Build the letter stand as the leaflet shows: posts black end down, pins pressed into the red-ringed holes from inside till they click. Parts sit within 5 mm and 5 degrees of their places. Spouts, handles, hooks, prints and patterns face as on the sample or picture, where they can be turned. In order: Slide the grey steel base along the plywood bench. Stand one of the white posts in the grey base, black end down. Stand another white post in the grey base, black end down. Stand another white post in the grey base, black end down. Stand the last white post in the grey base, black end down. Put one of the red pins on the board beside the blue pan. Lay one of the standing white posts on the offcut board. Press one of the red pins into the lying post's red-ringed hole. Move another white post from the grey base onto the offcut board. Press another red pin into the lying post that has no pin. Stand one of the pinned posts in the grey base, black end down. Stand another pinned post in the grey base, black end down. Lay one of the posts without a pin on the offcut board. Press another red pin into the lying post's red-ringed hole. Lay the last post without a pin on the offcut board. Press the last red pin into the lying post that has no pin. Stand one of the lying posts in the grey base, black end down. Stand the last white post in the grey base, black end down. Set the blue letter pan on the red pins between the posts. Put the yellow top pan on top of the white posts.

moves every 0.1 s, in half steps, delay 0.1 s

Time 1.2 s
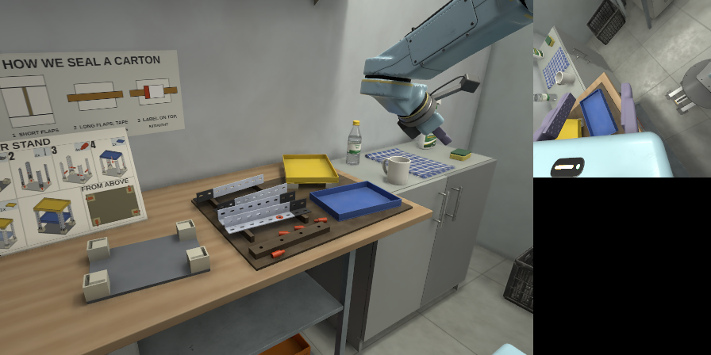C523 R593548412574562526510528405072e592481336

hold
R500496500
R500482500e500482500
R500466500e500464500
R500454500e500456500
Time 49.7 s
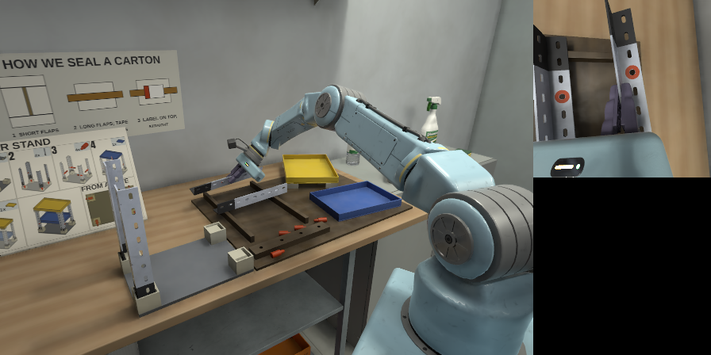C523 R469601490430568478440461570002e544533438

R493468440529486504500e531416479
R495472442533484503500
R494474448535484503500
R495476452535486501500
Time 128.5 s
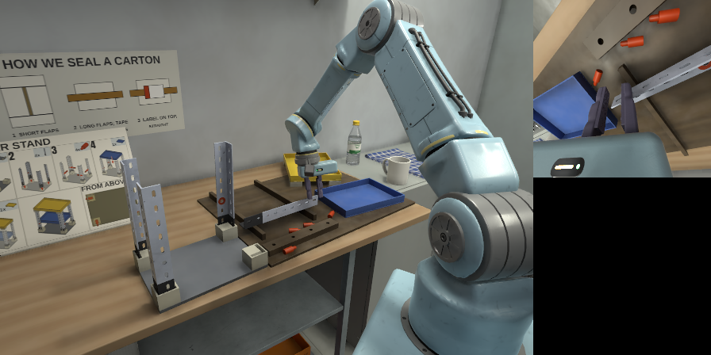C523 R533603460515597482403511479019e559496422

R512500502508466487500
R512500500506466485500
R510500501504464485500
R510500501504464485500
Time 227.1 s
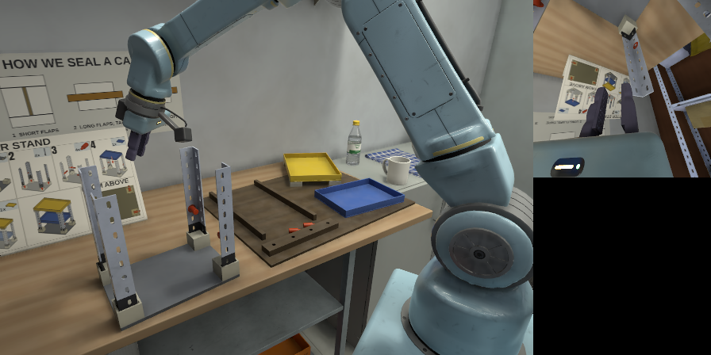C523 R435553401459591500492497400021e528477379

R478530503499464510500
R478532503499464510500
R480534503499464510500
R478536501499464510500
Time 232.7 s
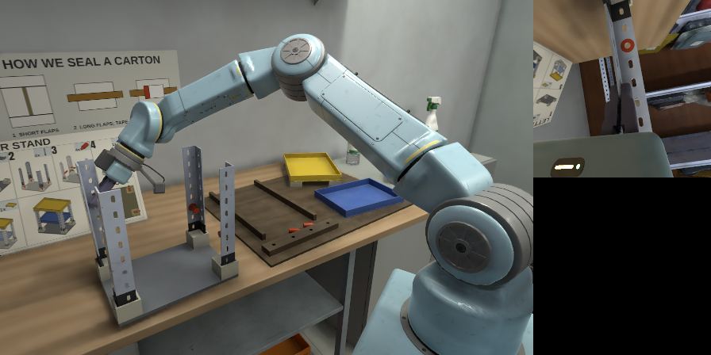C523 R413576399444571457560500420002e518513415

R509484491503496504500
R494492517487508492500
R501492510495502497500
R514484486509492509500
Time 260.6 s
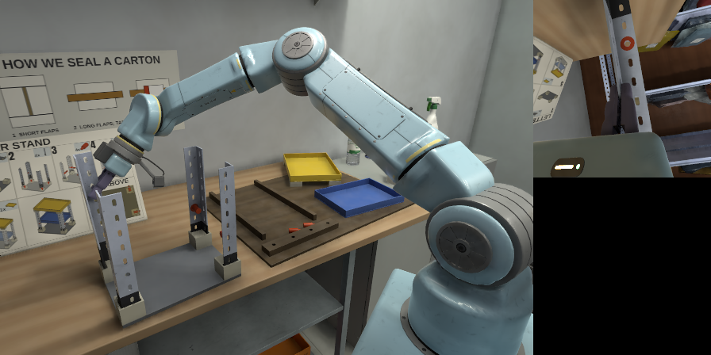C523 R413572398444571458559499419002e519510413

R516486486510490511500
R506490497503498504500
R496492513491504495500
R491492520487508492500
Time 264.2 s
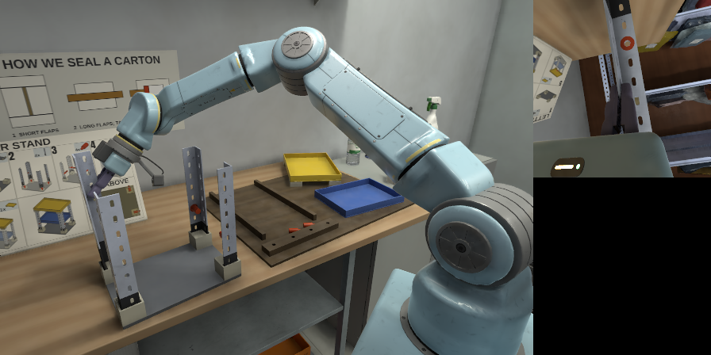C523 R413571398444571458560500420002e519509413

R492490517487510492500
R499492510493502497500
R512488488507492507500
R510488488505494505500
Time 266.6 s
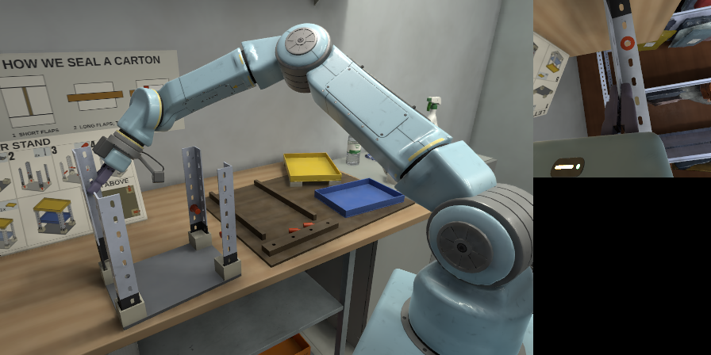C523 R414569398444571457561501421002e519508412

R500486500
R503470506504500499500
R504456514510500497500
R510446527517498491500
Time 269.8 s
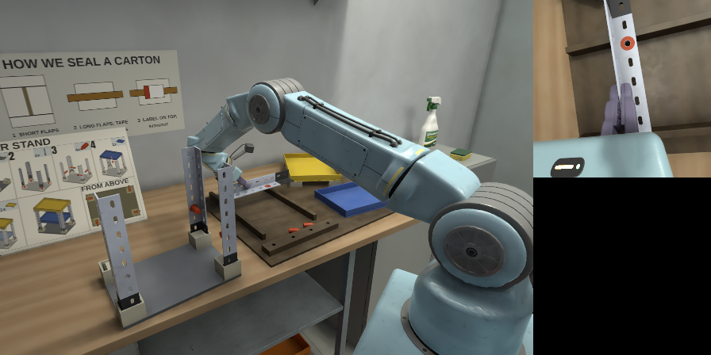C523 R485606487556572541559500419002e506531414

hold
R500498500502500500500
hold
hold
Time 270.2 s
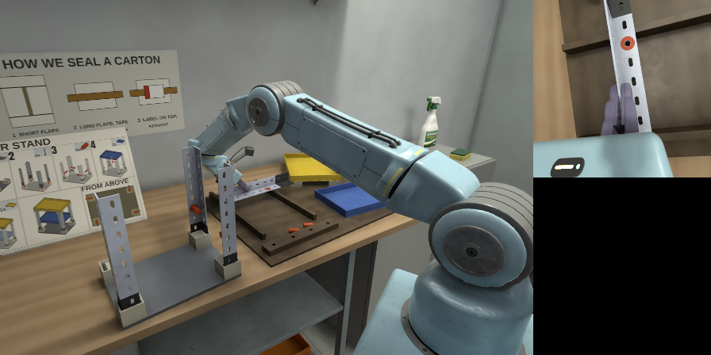C523 R485607487556572541558501419002e506531414

R500498500500500498500
hold
R500502498
R497506496
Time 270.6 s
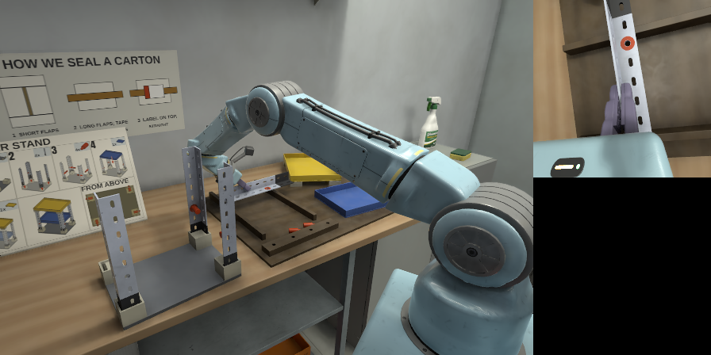C523 R485607487557572541558500419002e506532414

R495510497
R495514497
R497512496
R498508498
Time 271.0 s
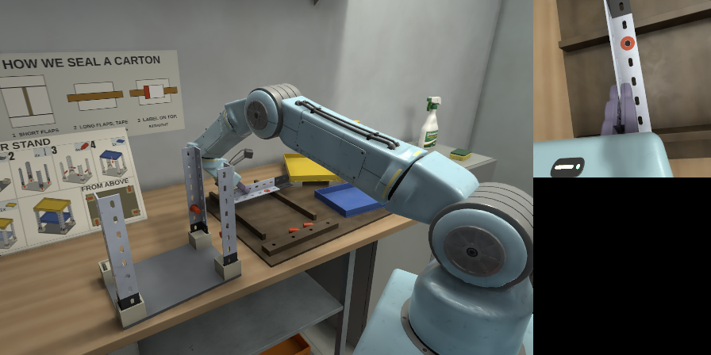C523 R485609486557572541558500419002e505533414

hold
R500502500500502498500
hold
hold
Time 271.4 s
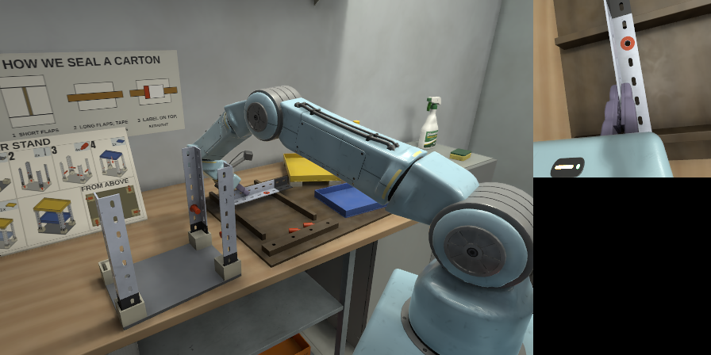C523 R484610486557572540558500419002e505534414

R502500500
R502502500500500498513
hold
hold
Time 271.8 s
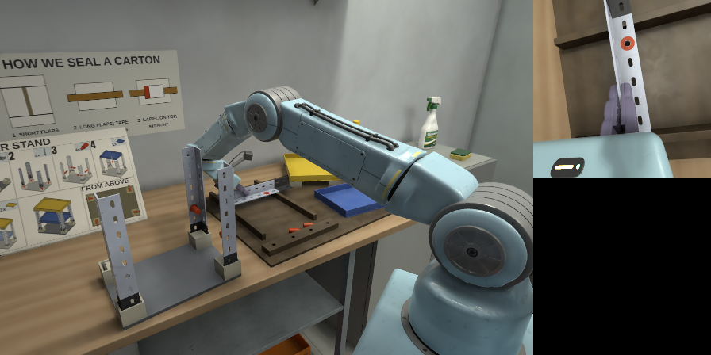C523 R484611486557572540558499418007e505535414

hold
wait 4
R500502500
hold
hold
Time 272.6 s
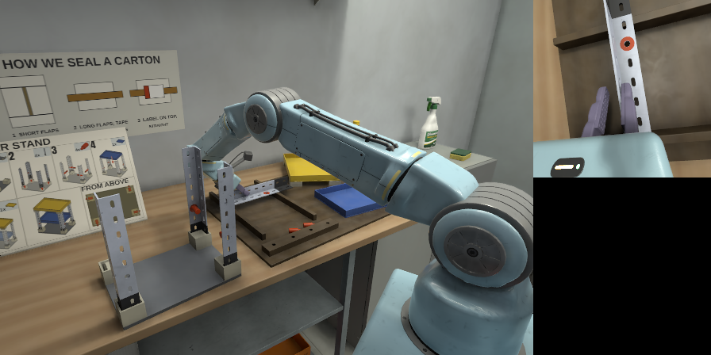C523 R485611486557572540558499418019e505535414

R500498500
R502492498
R505476495
R509458491500502502500
R517442481500508502500
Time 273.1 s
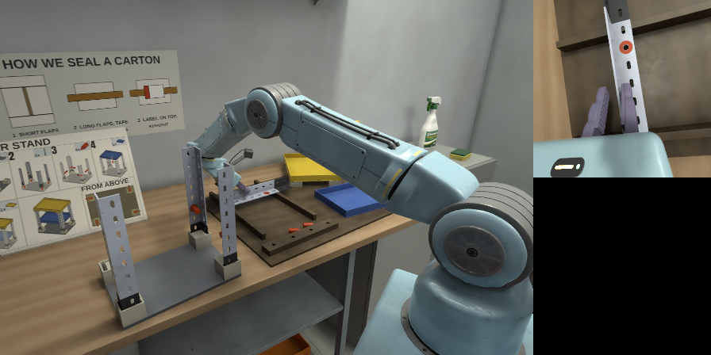C523 R486606485557572540557499418019e506530413

R530436469498516502500e525434490
R545448451498524502500
R557468437497528505500
R562494424497530505500
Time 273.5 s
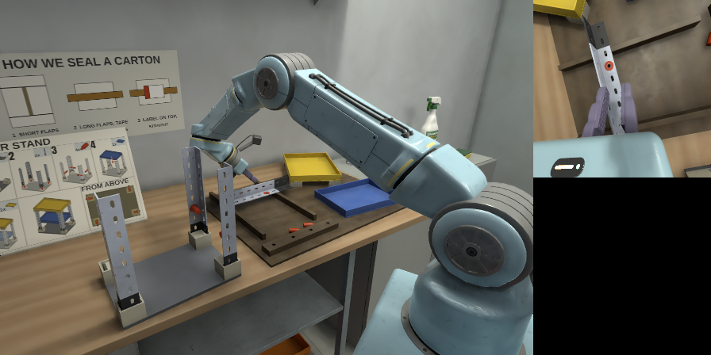C523 R493596476560573531546500411019e510518411

R562514416498532502500
R560526410498532500500
R553532409498530498500
R551534406499530496500
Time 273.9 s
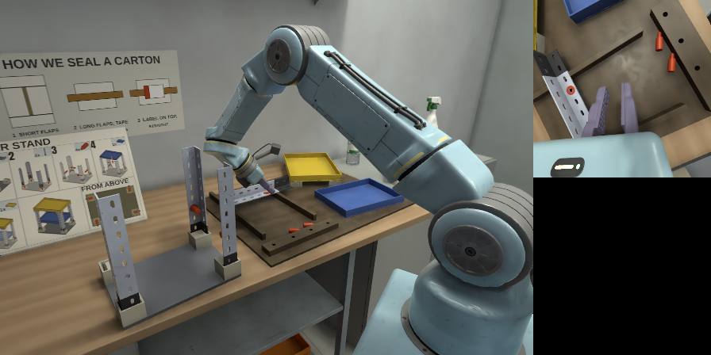C523 R506599458564575516525499403019e515507407

R541532409501526494500
R529530425501520494500e497498494
R520530442501514494500
R511526466501508496500
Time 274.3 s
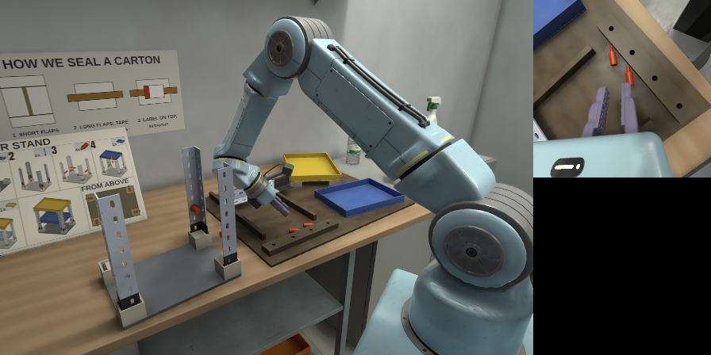C523 R514606440569572505508499400019e515504405

R503520481500504498500
R501512494500502498500
hold
hold
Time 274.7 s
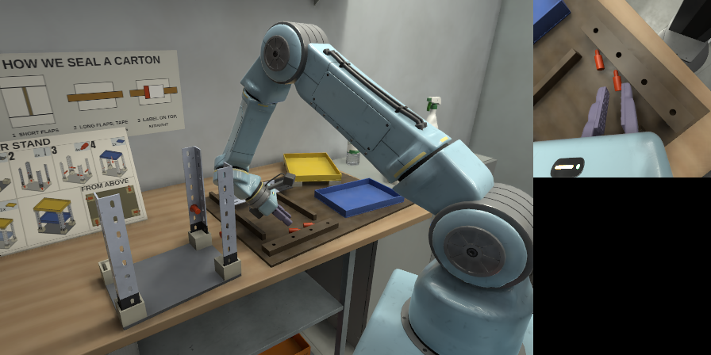C523 R515610437570571503505500400019e514506405

R500500500
R500504500
R500516502500498500500
R501528504500496500500
R499530504
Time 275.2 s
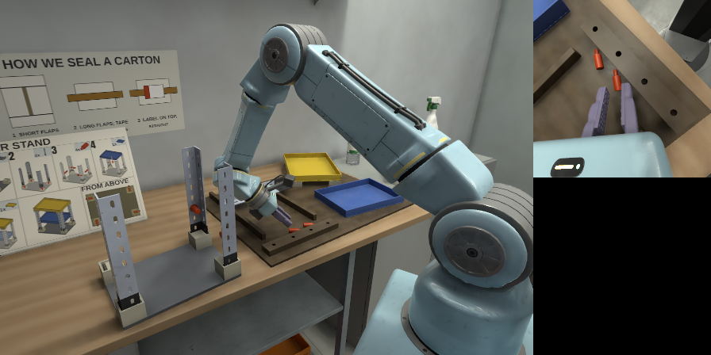C523 R515611437570571504506500400019e513507405

R500524502
R502516502
R503512504
R505506505
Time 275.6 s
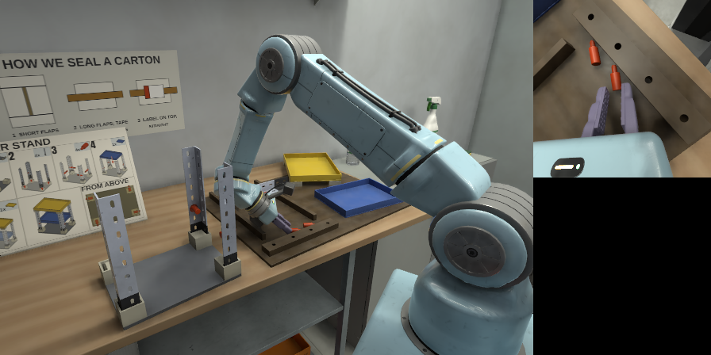C523 R516616438570571505507500400019e511511407

R507502505
R509500505
R507500505
R505498503
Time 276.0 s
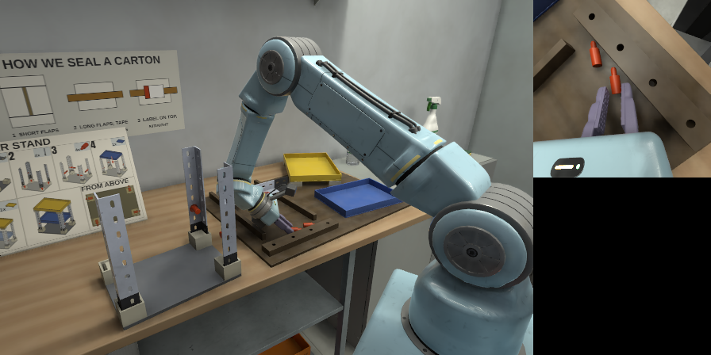C523 R517617439570571505507500400019e512512408

hold
hold
hold
hold
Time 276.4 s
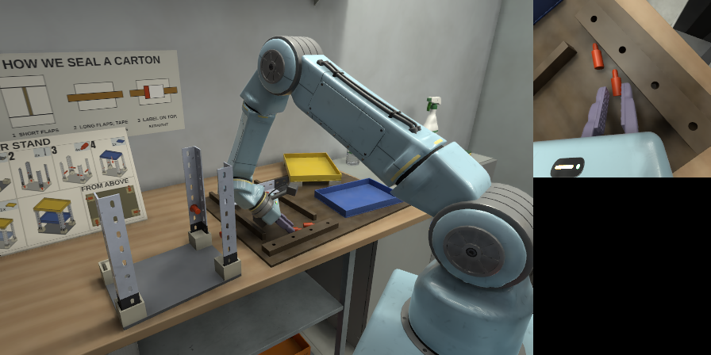C523 R517617439570571505507500400019e512511408

R500500500500500500481
hold
hold
hold
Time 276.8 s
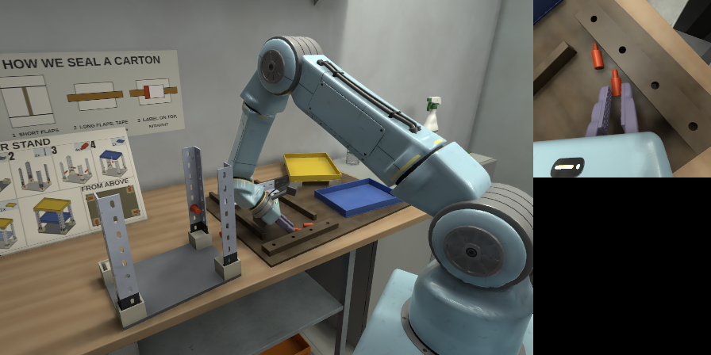C523 R517617439570571505507500400013e512511408

hold
hold
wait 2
R500494500
R498486502500500502500
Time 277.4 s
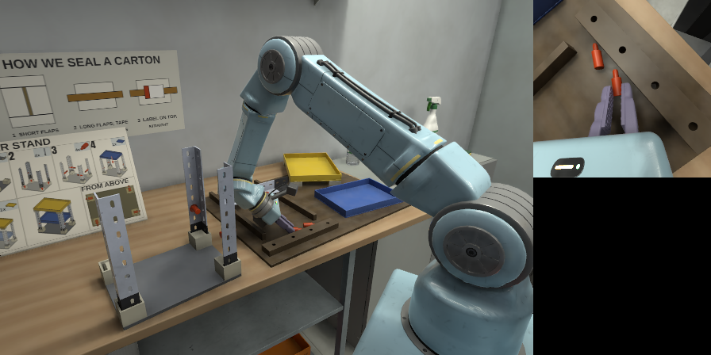C523 R517617439570571505507500400012e512511408

R494480513505502505500
R487480524509506509500
R481486533514510514500
R480492539519512519500
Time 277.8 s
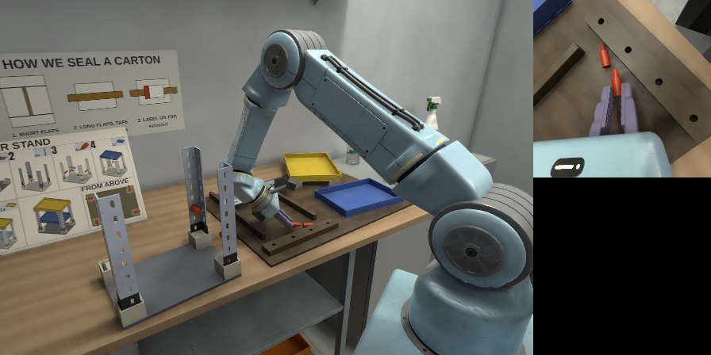C523 R516613442568573506505503400012e514509407

R480496541522514523500
R482498541524516525500
R485496539524516527500
R487494536522516527500
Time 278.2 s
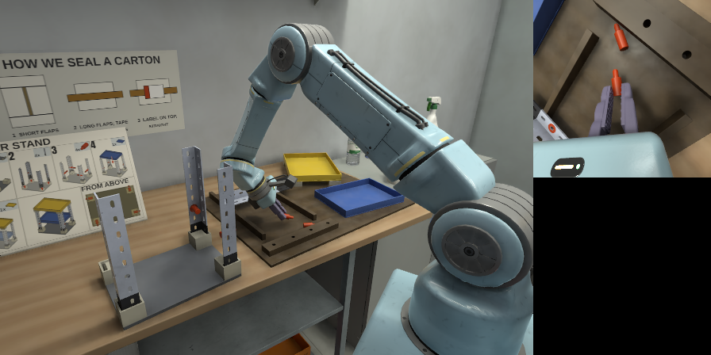C523 R512612450556582511492519402012e517506408

R489492532520514527500
R489492532520514529500
R489490532520514529500
R489490532520514529500e525480502
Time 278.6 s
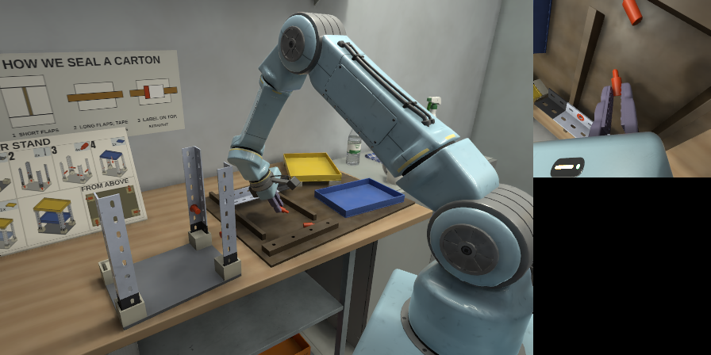C523 R509610458539590520476531408012e522502409

R489488532520514529500
R491488532519514532500
R491488532517514532500
R491486532517514532500
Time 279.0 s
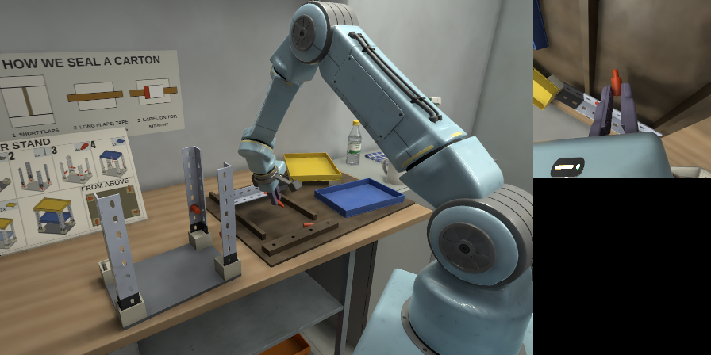C523 R506608466518593531456536418012e528497409

R489484532517514532500
R490484530515512532500
R491484532515512534500
R491484532515512534500
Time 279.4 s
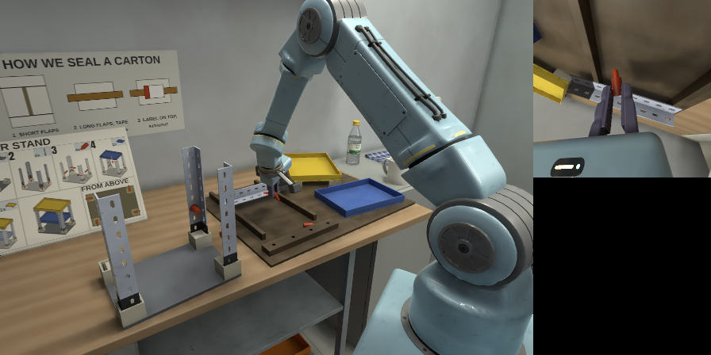C523 R504605472501592540442533426012e530495408

R489482532513512534500
R489480534511510535500
R489478538511510535500
R489478536511510535500
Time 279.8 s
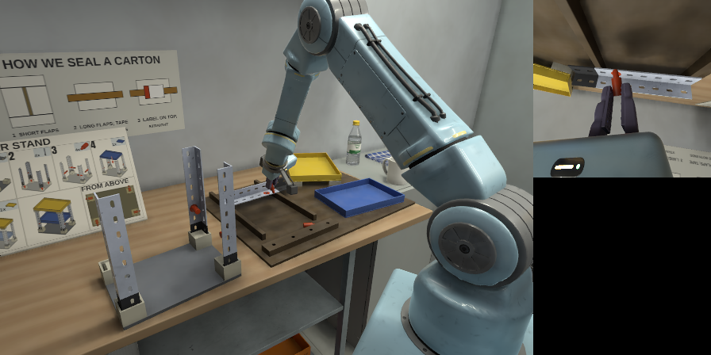C523 R502601479482585549428523434012e530494407

R489480536511508535500
R489484536509508533500
R490498530506506525500
R491516522505504518500
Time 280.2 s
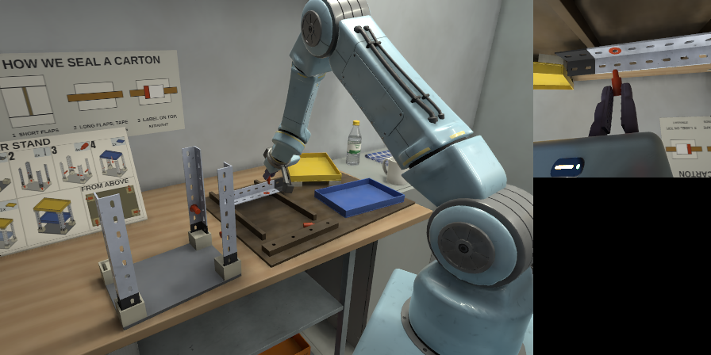C523 R499597487465574557420508441012e532495409

R496530511501502510500
R499536504501500504500
R500530500
R498520498
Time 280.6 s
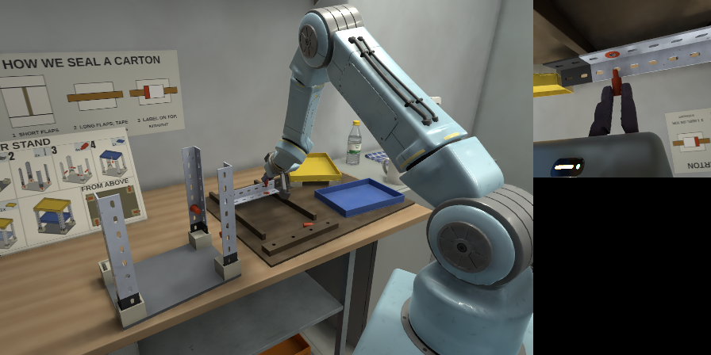C523 R498602490460570559418501442012e530500413

R500508498
hold
hold
hold
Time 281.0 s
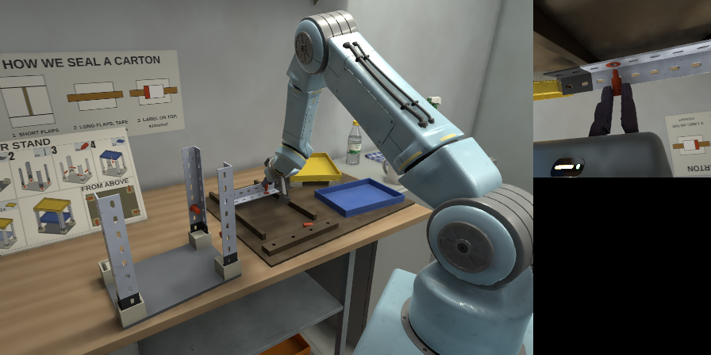C523 R498604489459570559419502442012e529502414

R500504502
R502508502
R502512500498502500500
R502514500
R500514500
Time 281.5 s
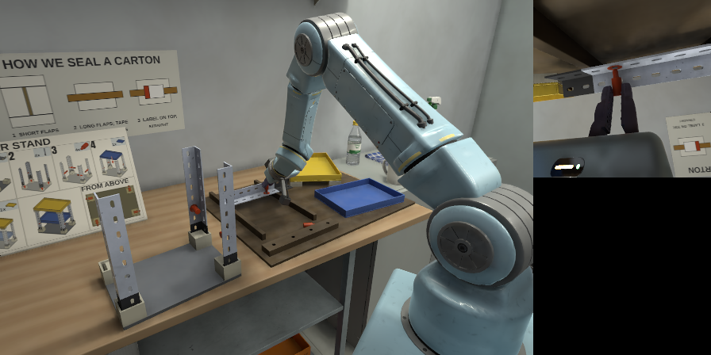C523 R499606489460571558418501443012e528503415

R500514500
R500516500
R500516500
R500516500
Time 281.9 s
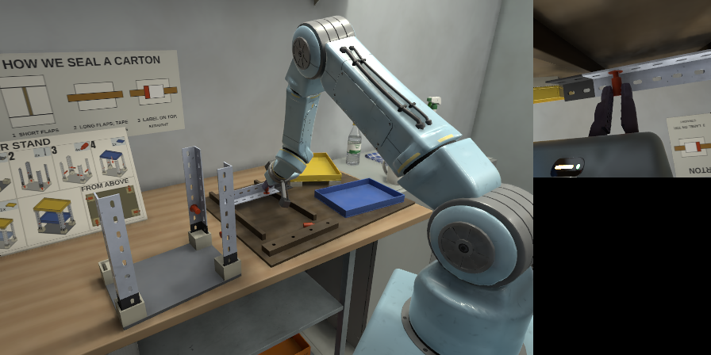C523 R499607490460570559418501443012e527504415

hold
hold
R500518500
R500520500
R498520502
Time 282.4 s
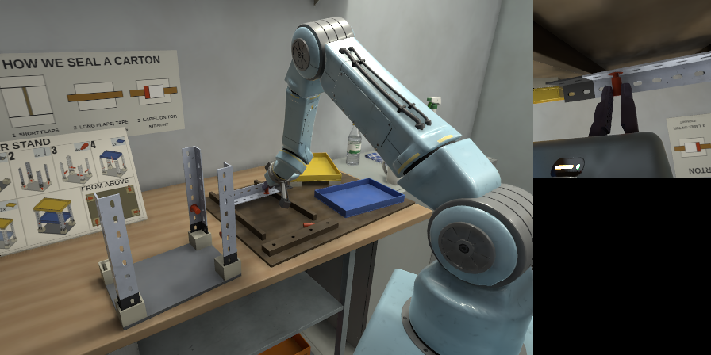C523 R498608490459570559418501443012e527505415

R498522500
R498526502
R498530502
R498532502
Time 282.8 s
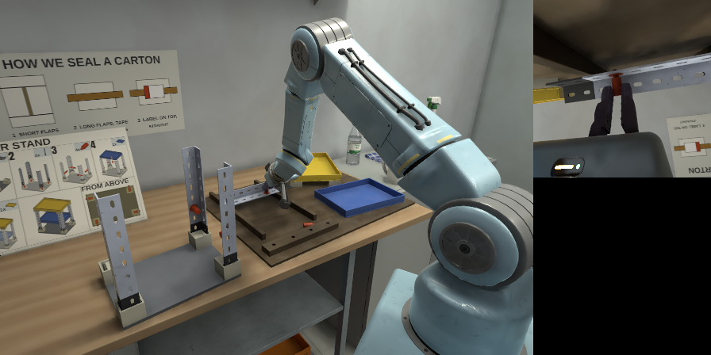C523 R498608490459569560418502443012e527505415

R498534502
R498536502
R498538502
hold
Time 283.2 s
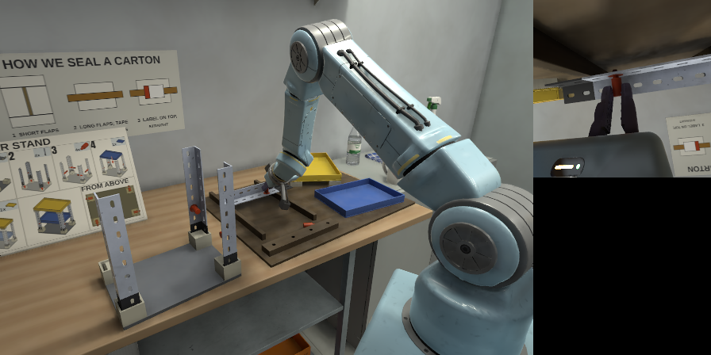C523 R498608490459568561418502442012e526506416

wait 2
R500538500
hold
R500540500
hold
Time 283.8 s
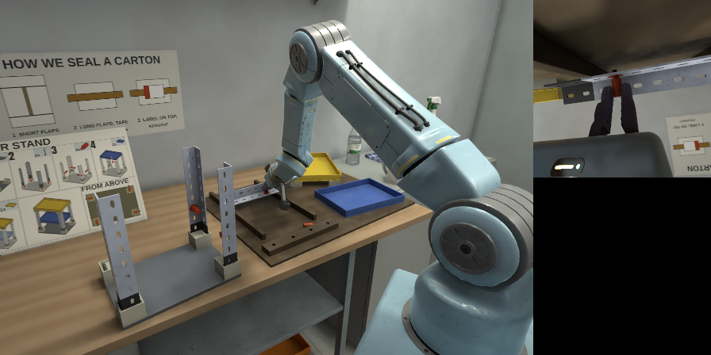C523 R498609490459568561418502442012e526506416

R500542500
hold
R500534498
hold
hold
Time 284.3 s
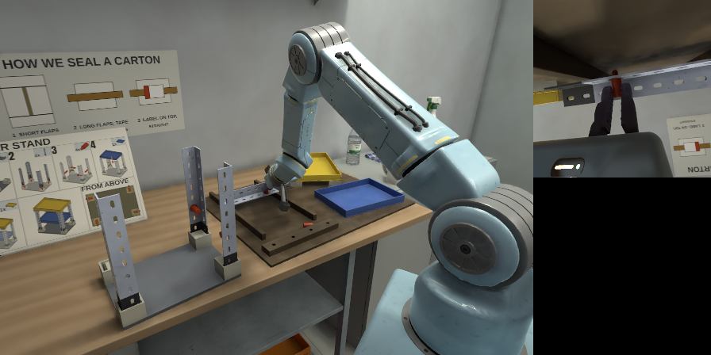C523 R498610490459568561418502442012e526507416

R500530498493500497500
R500524498
R500516500496500499500
R500508500498500498500
R500504500
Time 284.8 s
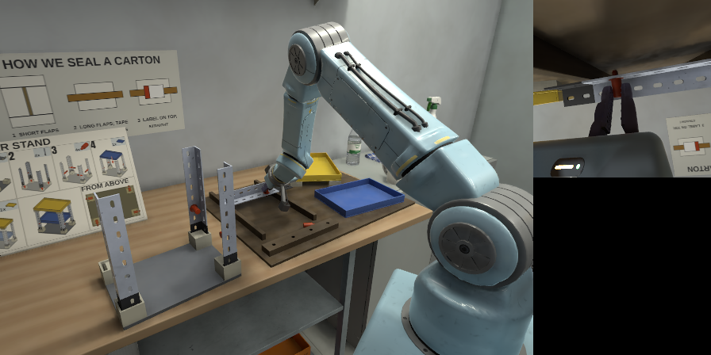C523 R498610490458568561418502442012e526507416

R500500500500500500500
hold
hold
R500500500500500500510
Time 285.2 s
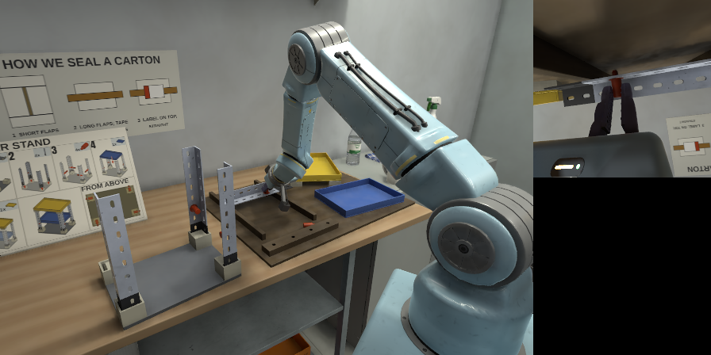C523 R498610490459568561418502442012e526507416

R500500500500500500507
hold
hold
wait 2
R500496498
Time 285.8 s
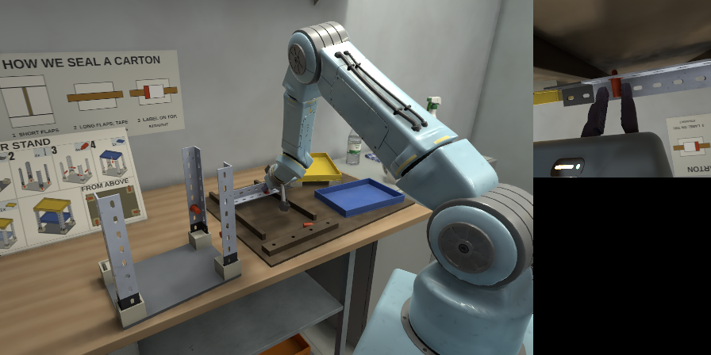C523 R498610490459568561418502442019e526506416

R501492496
R501482490
R498470486502496500500e501476480
R487460484506490499500
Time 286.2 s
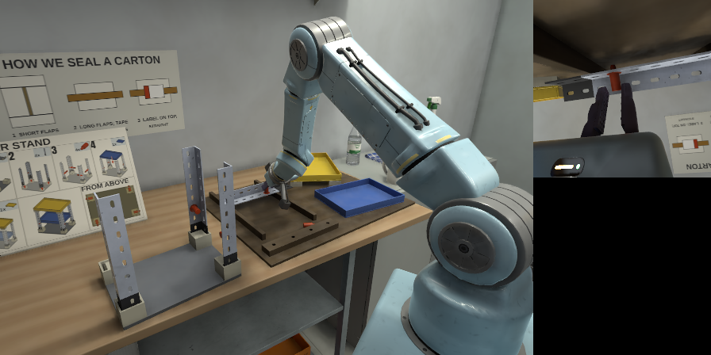C523 R498606489458568561418502442019e526504414

R474456486508484499500
R454458491512476500500
R439462495516470500500
R432466494518466499500
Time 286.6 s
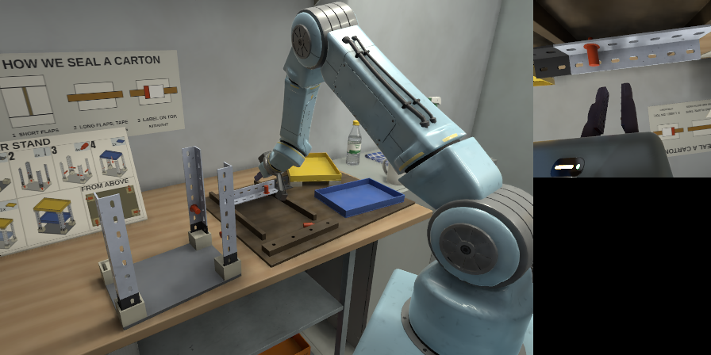C523 R491597486450563559428507431019e527499410

R430464490516466500500
R431464488514466500500
R429462482516464500500
R430464478514464500500e495496493
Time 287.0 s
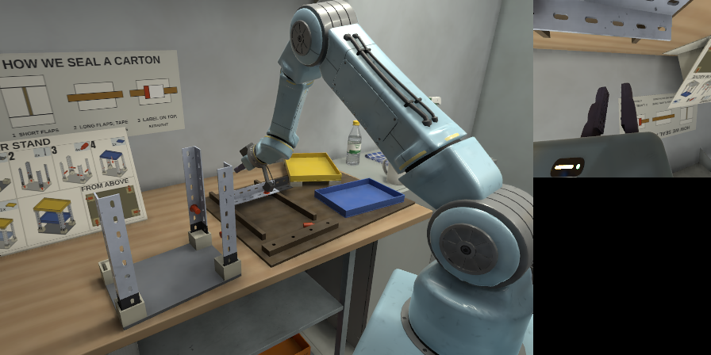C523 R476589484436557552448517416019e526498409

R429464474512464500500
R431464470512464500500
R434462465512464498500
R433460459510462499500
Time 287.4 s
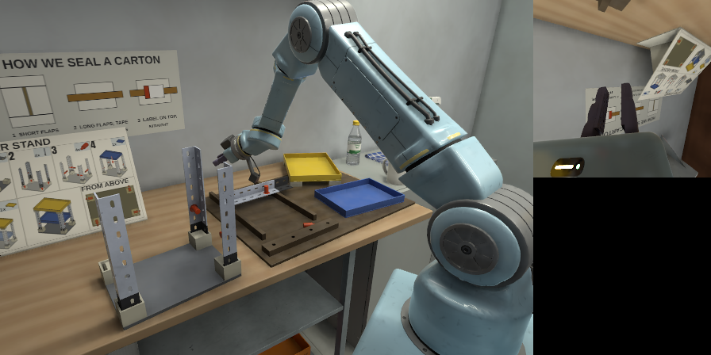C523 R459580476423552536476527407019e526497407

R435462455508462499500
R438464451508462499500
R439466444508462497500
R441466440506462497500e481498481
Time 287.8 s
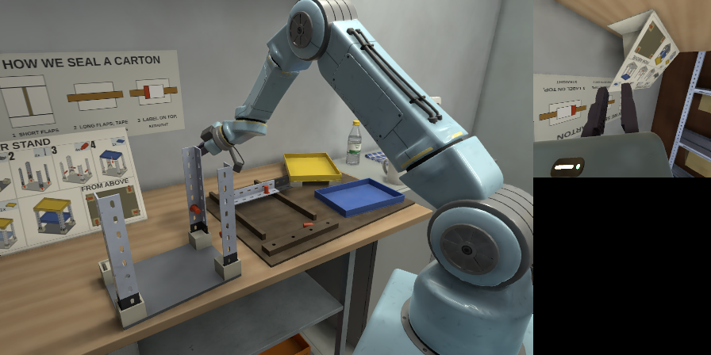C523 R445572465416552515504533406019e525496405

R447468439506464497500
R452470436506462497500
R454470432503462495500
R457472428503462495500
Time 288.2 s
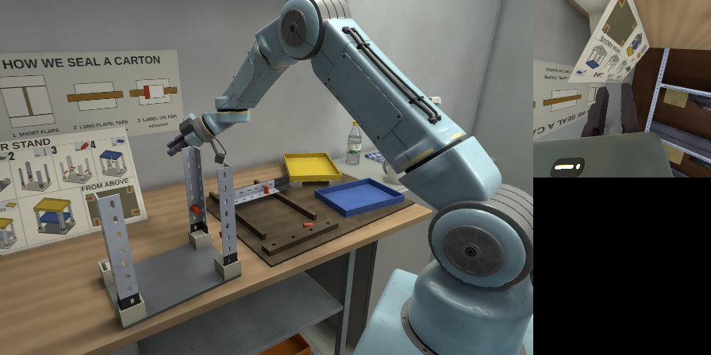C523 R434566451417555494530536412019e521495401

R463474425503462495500
R469478426503462493500
R473482425503462493500
R476484423501462494500
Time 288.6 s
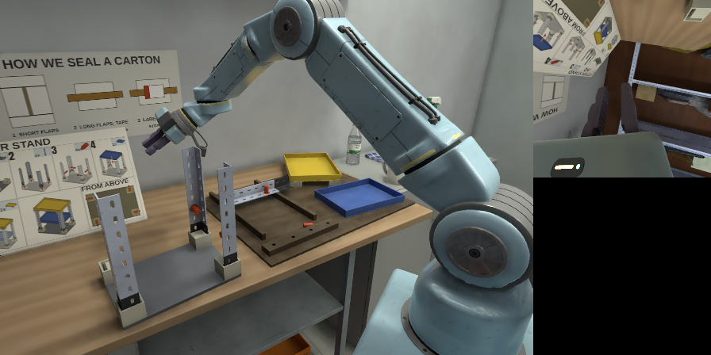C523 R428561437423558475553537423019e518495398

R483486424501462494500
R487490423501462492500
R491492425501462492500
R495494426501462492500
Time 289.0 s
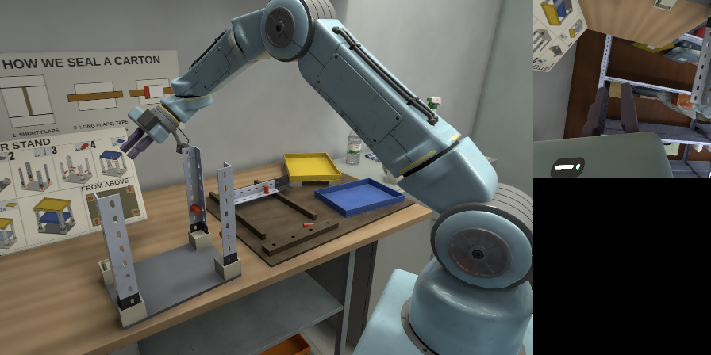C523 R424559420437563455574534442019e514496394

R498498430501462492500
R500500431503462492500
R504504433502462490500
R509506438502464490500
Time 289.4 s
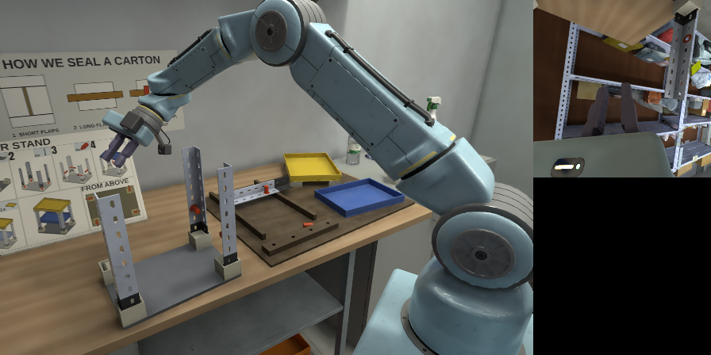C523 R424558403459568439591528470019e509498391

R510510442502464490500
R510512444502464490500
R512514448503464492500
R513516454503464492500
